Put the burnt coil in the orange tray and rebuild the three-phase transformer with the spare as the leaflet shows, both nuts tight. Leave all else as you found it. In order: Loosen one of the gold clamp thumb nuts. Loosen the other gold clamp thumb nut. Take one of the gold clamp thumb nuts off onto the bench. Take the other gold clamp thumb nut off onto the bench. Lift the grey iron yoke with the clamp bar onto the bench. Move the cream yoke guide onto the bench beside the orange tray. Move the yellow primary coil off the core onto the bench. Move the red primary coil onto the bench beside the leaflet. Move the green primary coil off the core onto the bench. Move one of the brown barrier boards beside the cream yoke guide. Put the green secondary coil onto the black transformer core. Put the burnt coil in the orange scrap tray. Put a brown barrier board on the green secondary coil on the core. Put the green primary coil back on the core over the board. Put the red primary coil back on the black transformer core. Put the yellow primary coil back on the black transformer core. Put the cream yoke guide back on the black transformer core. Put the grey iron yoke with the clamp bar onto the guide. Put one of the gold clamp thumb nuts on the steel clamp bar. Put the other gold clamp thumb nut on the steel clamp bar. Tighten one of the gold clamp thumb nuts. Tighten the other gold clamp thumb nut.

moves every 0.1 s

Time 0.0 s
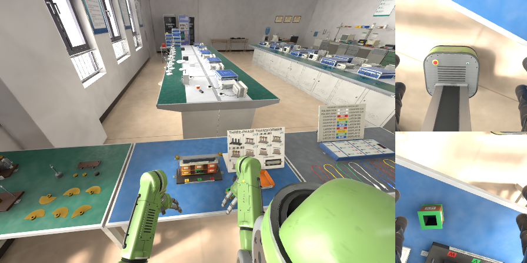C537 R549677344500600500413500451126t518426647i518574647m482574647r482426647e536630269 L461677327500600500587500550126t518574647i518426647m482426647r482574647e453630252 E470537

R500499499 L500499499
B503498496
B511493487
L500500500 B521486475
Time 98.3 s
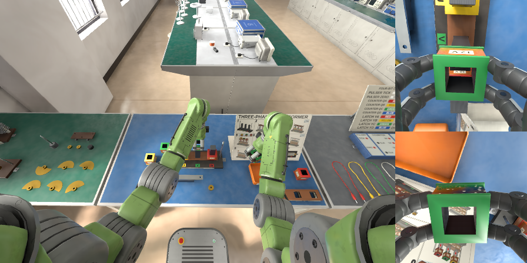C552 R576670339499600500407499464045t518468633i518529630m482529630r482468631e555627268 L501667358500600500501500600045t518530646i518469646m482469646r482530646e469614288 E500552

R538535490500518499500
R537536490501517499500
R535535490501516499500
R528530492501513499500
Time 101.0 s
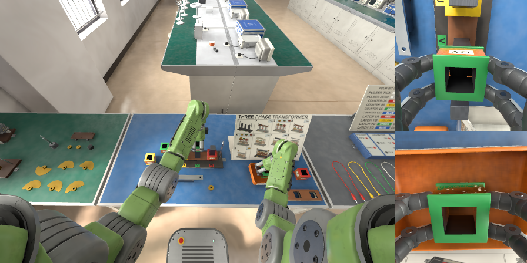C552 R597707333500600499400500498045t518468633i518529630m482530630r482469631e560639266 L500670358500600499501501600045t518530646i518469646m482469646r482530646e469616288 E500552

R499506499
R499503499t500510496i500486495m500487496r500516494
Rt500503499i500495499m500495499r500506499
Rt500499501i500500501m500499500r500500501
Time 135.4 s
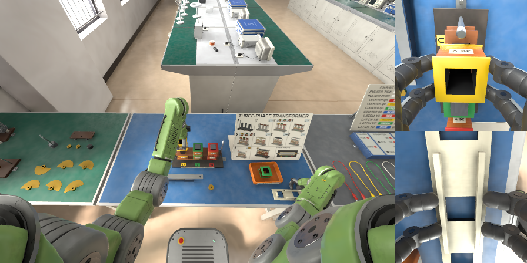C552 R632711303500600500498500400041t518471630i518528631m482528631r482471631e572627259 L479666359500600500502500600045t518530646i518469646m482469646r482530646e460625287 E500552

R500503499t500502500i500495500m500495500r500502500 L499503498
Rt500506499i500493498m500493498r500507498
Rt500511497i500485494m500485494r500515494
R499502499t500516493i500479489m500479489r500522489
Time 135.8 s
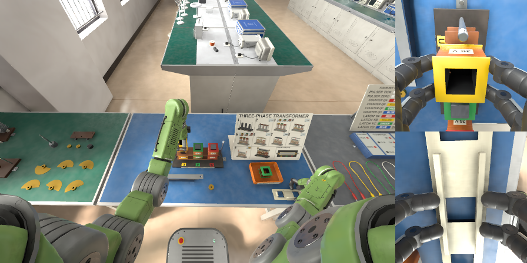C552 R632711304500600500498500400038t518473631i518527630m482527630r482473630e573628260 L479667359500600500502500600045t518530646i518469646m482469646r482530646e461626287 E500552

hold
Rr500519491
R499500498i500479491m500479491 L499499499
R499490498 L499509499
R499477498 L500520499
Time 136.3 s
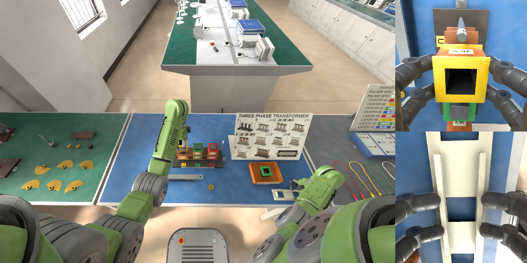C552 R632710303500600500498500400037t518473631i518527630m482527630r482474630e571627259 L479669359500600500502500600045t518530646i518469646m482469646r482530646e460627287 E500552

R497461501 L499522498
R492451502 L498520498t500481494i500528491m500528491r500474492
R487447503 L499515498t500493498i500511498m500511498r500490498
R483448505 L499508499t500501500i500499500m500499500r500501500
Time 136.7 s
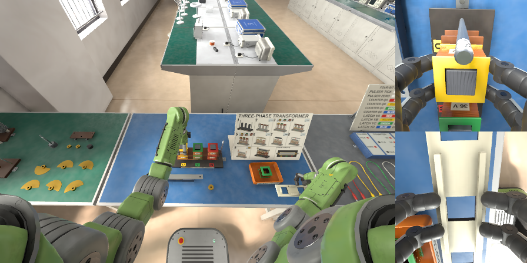C552 R629691304501600500498500400037t518474631i518527631m482527631r482474630e567622257 L479679359500600500502500600045t518530646i518469646m482469646r482530647e460630285 E500552

R480449507 L499503499t500501500i500499500m500499500r500501500
R478451509 Lt500501500i500498500m500498500r500501500
R474454510e492488501 Lt500502500i500498500m500499500r500502500
R470456512e493495502 L499499499t500505500i500495500m500496500r500505500
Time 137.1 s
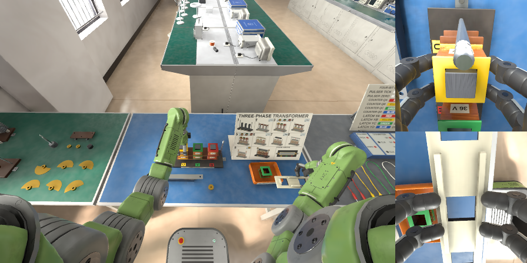C552 R620670308501600500498500400037t518474631i518527631m482527631r482474630e563616256 L479679359500600500502500600050t518533646i518466647m482467647r482533647e460631285 E500552

R466459513e493498503 L499488499t500511500i500490500m500490500r500511500
R462463515e492495503 L500475497t500498500i500503500m500502500r500498500e500495501
R457473516 L506471485t500495500i500505500
R453482517e490498502 L513474471t500495500i500505500m500505500r500495500e502498495
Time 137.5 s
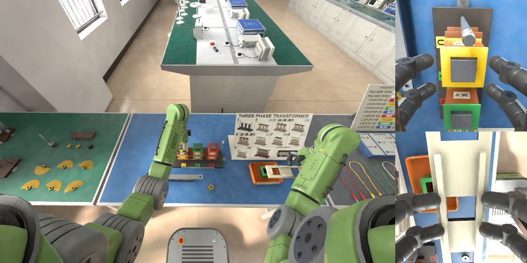C552 R604656315501600500498500400037t518474631i518527631m482527631r482474630e559615256 L480671356500600501502499600054t518535646i518465647m482465647r482535647e460629284 E500552

R451489518e490503503 L512483458t500495500i500505500m500505500r500495500
R450496519 L506496450t500495500i500507499m500507499r500493499
R449499519 L491509451t500499500i500502500m500502500r500498500
R449500519 L478520458t500496499i500506499m500506499r500494499
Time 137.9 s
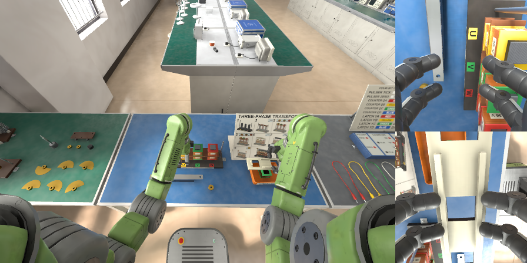C552 R583654324501600500498500400037t518474631i518527631m482527631r482474630e554617257 L482669338500600501502499600043t518530646i518471646m482471646r482529646e458634269 E500552

R449499520 L470530468t501500500i500499500m500499500r500501500
R448499521 L469537476
R449499520 L478537486t500501501
R450499519i500479489m500479489r500518492e491496513 L489534493
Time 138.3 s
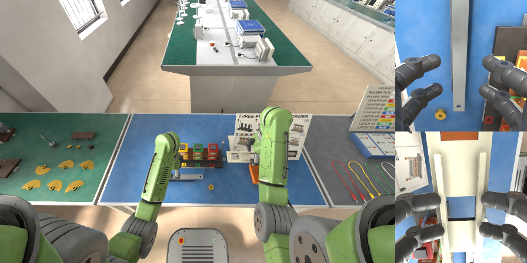C552 R562654333501600499498499400037t518474631i518527631m482527631r482474630e551618262 L471684328500600500502500600044t519530646i518470646m482470646r482530646e453642255 E500552

R450499519e490494515 L496525497
R450499519 L499516498
R450498519e487493519 L500509499
R450498519e486489519 L499505499
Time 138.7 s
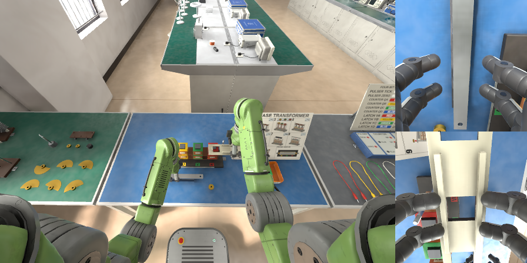C552 R541653342501600499498499400037t518474631i518527630m482527631r482474630e546614269 L469691327500600500502500600044t518530647i518470646m482470646r482530646e452644253 E500552

R450498519e484490521
R450499519e482494523
R450499519 L500500499
R450499519
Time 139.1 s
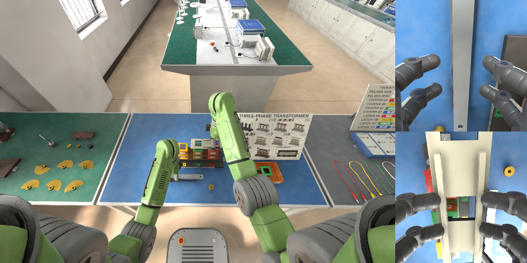C552 R519653350501600499498499400037t518474631i518527630m482527631r482474630e538610279 L469692327500600500502500600044t518530647i518470646m482470646r482530646e452644253 E500552

R453498518
R458499516
R469512511
R483526505
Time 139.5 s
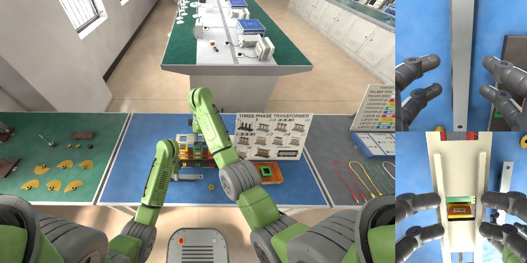C552 R502655358501600499498499400037t518474631i518527630m482527631r482474630e530610288 L470692327500600500502500600044t518530647i518470646m482470646r482530646e452644252 E500552

R493532501 Le500482500
R499530500
R501523499
R501515499
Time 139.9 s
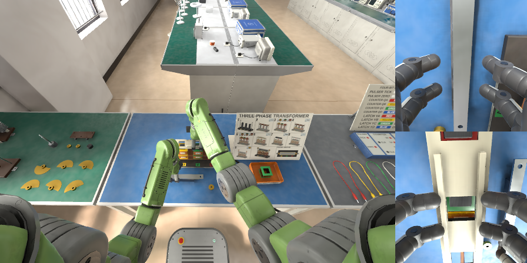C552 R500668358500600499498499400037t518474631i518527630m482527631r482474630e529616288 L469692327500600500502500600044t518530647i518470646m482470646r482530646e452644253 E500552

R500509499t500515491r500518493
R500505499 Le500482500
R500502499
hold
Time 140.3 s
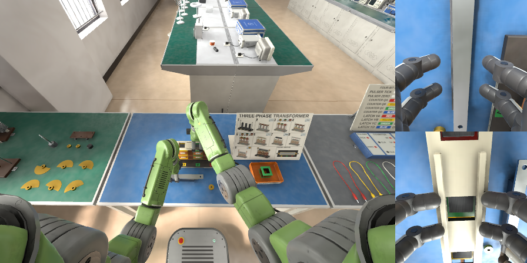C552 R500671358500600500498500400037t518474631i518527630m482527631r482474630e529618287 L470692327500600500502500600044t518530647i518470646m482470646r482530646e452644253 E500552

hold
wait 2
R502499499 L501499499
L502499499
hold
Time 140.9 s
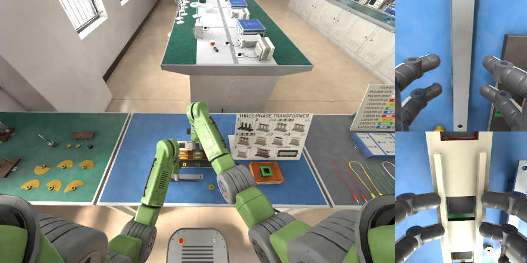C552 R500671358500600500498500400037t518474631i518527630m482527631r482474630e529618287 L470692327500600500502500600044t518530647i518470646m482470646r482530646e452644253 E500552

Le500482500
Le500482500
Le499482500
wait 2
R501499498t500518489i500475487m500475486r500522491 L500509500500499500500
R501500498500499501500t500524484i500467478m500467477r500531483 L501519500
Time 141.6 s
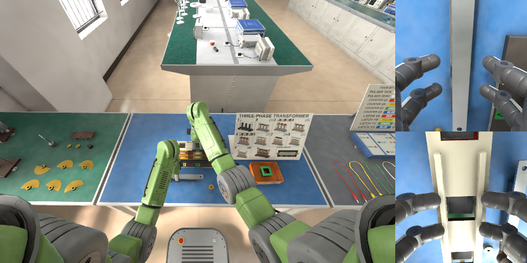C552 R500671358500600500498500400037t519474631i518527630m482527631r482474630e529618287 L470695327500600500501500600044t518530647i518470646m482470646r482530646e452644253 E500552

R501502499t500525483i500466477m500466476r500532481 L501525499
R500505499r500533481 L501525500t500497499i500502500m500502500r500498500
R500506499i500465477 L500520499t500494499i500504500m500504500r500496500
R500505499 L500514499t500495500
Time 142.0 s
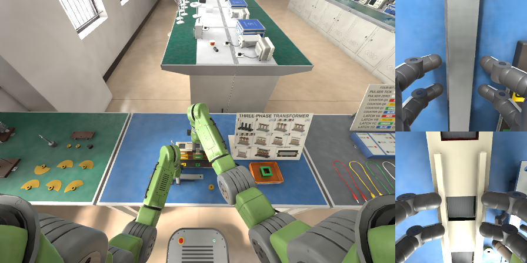C552 R500674358499600500498500400037t518474631i518527630m482527631r482474631e530619287 L470704327500600500501500600038t518526646i518472646m482472646r482528646e452646252 E500552

R501503498 L500509499t500496500i500504500m500504500r500496500
L500506499t500496500i500504500m500504500r500496500
Lt500495500i500504500m500504500r500496500
Li500504500m500504500r500496500
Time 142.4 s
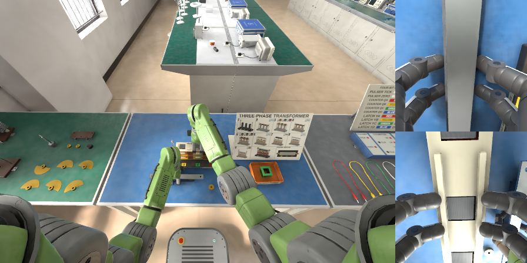C552 R500674358499600500498500400037t518474631i518527630m482527631r482474631e530619287 L470707327500600500501500600029t518521646i518476646m482476646r482523646e452646252 E500552

Lt500496500i500504500m500499500r500496500
Lt500501500i500499500r500496500
Lt500501500r500496500
Lr500496500
Lt500492498i500512497m500511498r500490497
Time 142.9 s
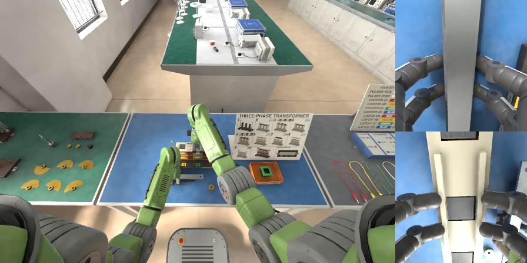C552 R500674358499600500498500400037t518474631i518527630m482527631r482474631e530619287 L470707327500600500501500600030t518521647i518475646m482475646r482519647e452646252 E500552

Lt500476490i500534486m500532487r500469485
Lt500465479i500549469m500548470r500454468
Rt500520487i500472485m500472484r500526487 Lt500463476i500551464m500550465r500451462
R500500498t500508496i500489496m500489496r500510497 Lr500451463
R500501498t500499500i500500501m500500501r500500501 Lt500464477i500550465m500549466r500452464
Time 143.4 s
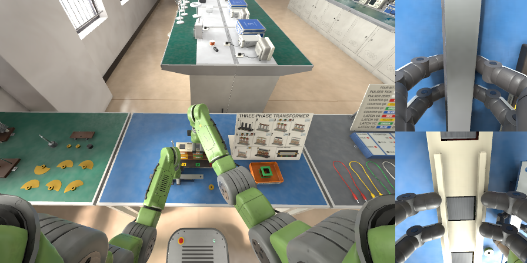C552 R500674358499600500498500400037t518474631i518527631m482527631r482474631e530619287 L470707327500600500501500600023t518517645i518478646m482478645r482517645e452646252 E500552

Rt500498500i500501500m500501500r500499500
R502499498t500498500i500502500m500502500r500498500 L501497498
R507491498t500497500i500503500m500504500r500497500 L501487498
R514480497t500493500i500506502m500506502r500494500 L501474499
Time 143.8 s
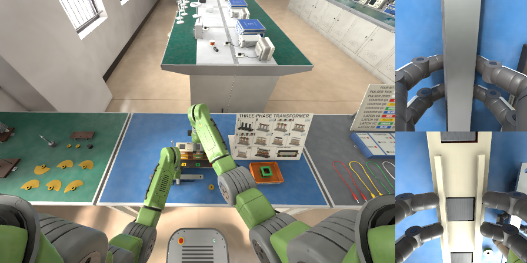C552 R502673358499600500499500400041t518472631i518528631m482528631r482472631e530619286 L470707326500600499501501600023t518517645i518478646m482478646r482517645e452646251 E500552

R523469495t500494501r500494501 L503456502
R532464493 L506439501
R540468492t500499501r500498501 L516438502
R545476491 L525445505
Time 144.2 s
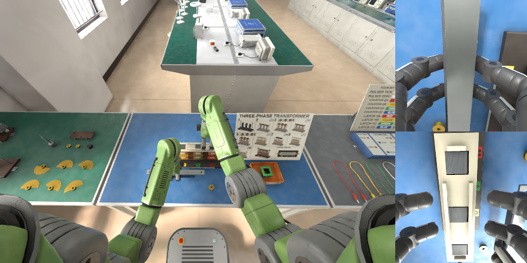C552 R514660356499600500499500400051t518466632i518533633m482533633r482467632e536615283 L473687326500600500501500600023t518517645i518478646m482478646r482517645e453643253 E500552

R549488492t500501500 L531452508
R551496493t500501500 L534454512
R551499493 L535457516
R551499492 L534460520
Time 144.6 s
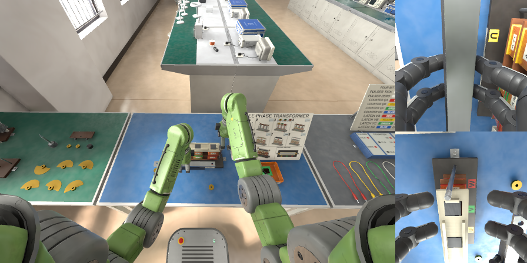C552 R535657353498600500499500400050t518467633i518533633m482533633r482467632e544614278 L485671331499600500501500600023t518517645i518478646m482478646r482517645e458635264 E500552

R551500491 L531464526
R550500490 L528468531
R550500490 L522475538
R549500491 L516482541
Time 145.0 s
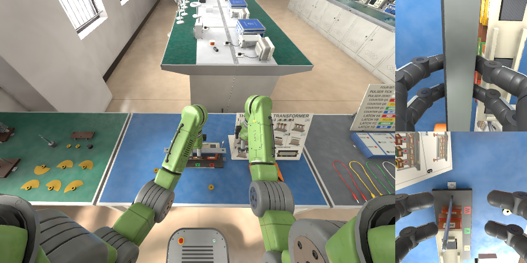C552 R557657349498600500499500400050t518467633i518533633m482533633r482467632e551614275 L497660344499600499501501600023t518517645i518478646m482478646r482517645e467624279 E500552

R543500493 L508488536
R535500494 L503491528
R524499494 L500495517
R515499494 L499496508
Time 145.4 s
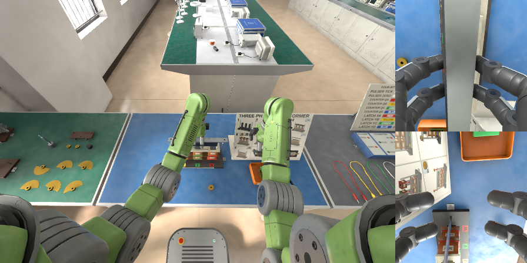C552 R573658347498600500499500400050t518467633i518533633m482533633r482467632e555613273 L500660356499600499501501600023t518517645i518478646m482478646r482517645e470621289 E500552

R507498495 L499497502
L499496500501499500500
L499496499
L499495500501500500500
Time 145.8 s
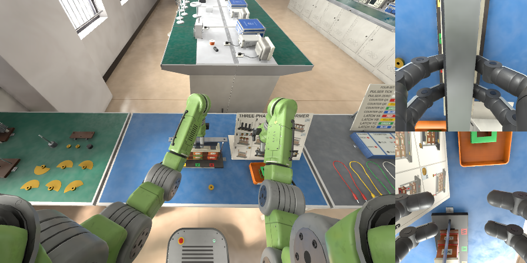C552 R575657346499600500499500400050t518467633i518533633m482533633r482467632e556613274 L500661358499600499501501600023t518517645i518478646m482478646r482517645e471622290 E500552

L499495500
R499499498
hold
hold
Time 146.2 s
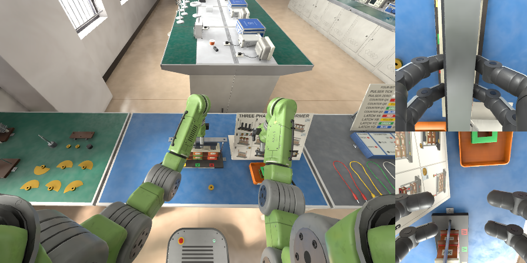C552 R575658346499600500499499400050t518467633i518533633m482533633r482467632e556613273 L500662358499600500501500600023t518517645i518478646m482478646r482517645e471622290 E500552

hold
hold
R498498497
hold
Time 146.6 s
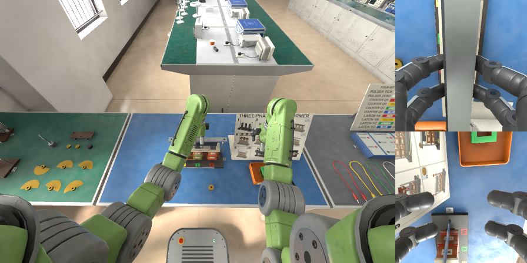C552 R575657346499600500499500400050t518467633i518533633m482533633r482467632e556613273 L500662358499600500501500600023t518517645i518478646m482478646r482517645e470622290 E500552

L499494498
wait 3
Rt500498502i500502502m500502502r500498502
Rt500490509i500511509m500511509r500489509
Rt500475514i500525514m500525514r500475514
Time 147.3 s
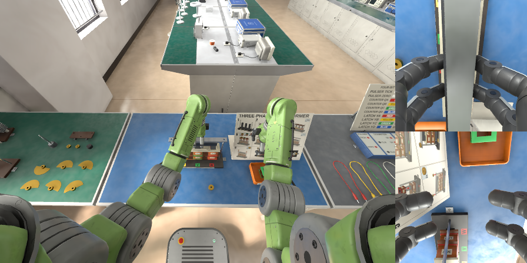C552 R575657346499600500499500400057t518463636i518537636m482537636r482463635e556613273 L500662358499600500501500600023t518517645i518478646m482478646r482517645e470622290 E500552

Rt500466512i500532512m500532512r500468512
Ri500528505m500528505r500473505
Rt500484500i500517500m500517500r500484501
Ri500507499
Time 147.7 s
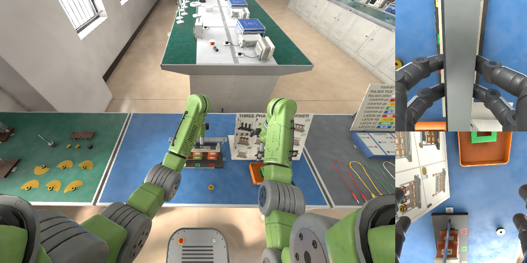C552 R575657346499600500499500400126t518429648i518572647m482572647r482428647e556613273 L500662358499600500501500600023t518517645i518478646m482478646r482517645e470622290 E500552

hold
hold
R491499493500493500500t500508500i500494500m500494500r500505500
R482499488500485500500t500512500i500488500m500488500r500511500
